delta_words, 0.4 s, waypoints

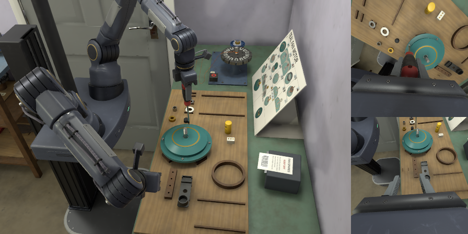R -129 746 594, 12 71 70, 99 0 -16, 50. L -6 750 980, 0 100 0, 32 0 -95, 31. Base. Camera 958, -4 66 75, 100 6 0

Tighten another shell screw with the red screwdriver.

R right 0 tipaway 0 L right 3 near 2 ccw 52 close 31 B500501500
